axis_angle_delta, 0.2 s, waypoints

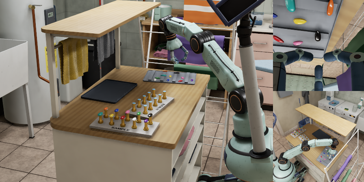R 386 -461 931, -32 -8 -94, -23 -96 16, 25, tips 0 -21 133, 18 10 133, -18 11 133. Base. Camera -60 1735 1600, 29 -89 -36, -95 -31 0

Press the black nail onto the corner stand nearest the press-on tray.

position: 0.0 0.0 -0.4; rotation: 0.36 -0.15 0.92 0.7; thumb: 0.0 0.0 0.0; index: 0.0 0.0 0.0; middle: 0.0 0.0 0.0
base: 0.0 0.0 0.0
